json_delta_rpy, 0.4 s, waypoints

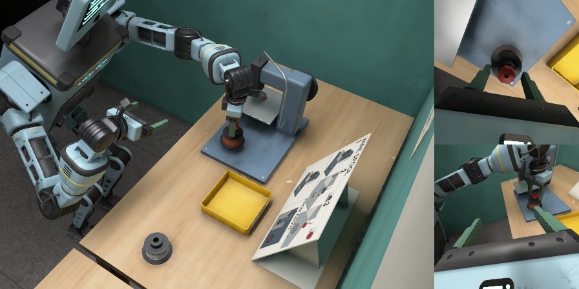R 476 -129 266, 18 92 -34, 98 -19 -1, 110. L 669 89 117, 0 1 -100, 26 -96 -1, 65. Base. Camera 1027 -905 1164, -26 62 -74, 90 43 4

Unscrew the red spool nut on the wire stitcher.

{"right": {"position": {"x": 0.0, "y": 0.0, "z": -0.1}}, "left": {"position": {"x": 0.0, "y": 0.0, "z": -0.1}, "rotation": {"roll": 0.0, "pitch": 0.0, "yaw": 0.1}, "grip": 0.03}}
